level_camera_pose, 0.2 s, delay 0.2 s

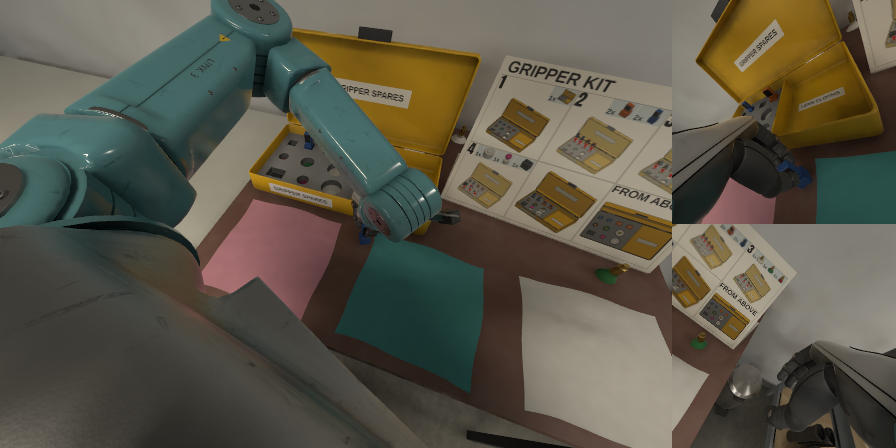R 647 295 48, 0 100 0, 58 0 82, 40, tips 15 19 124, 21 74 125, 4 74 125. L 63 428 300, 0 100 0, 27 0 -96, 10, tips 14 -33 124, 21 -57 126, 4 -59 125. Base. Head 43 54. Camera 477, 0 81 58, 100 0 0
R662574262500600500558500582040t500500500i500500500m500500500 L516607325500600500527500404010t500500500i500500500m500500500 B500500500 E500500

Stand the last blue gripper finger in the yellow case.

Ri500501500m500499500 L516604325500600500526500403000t503484495i499512496m500504498
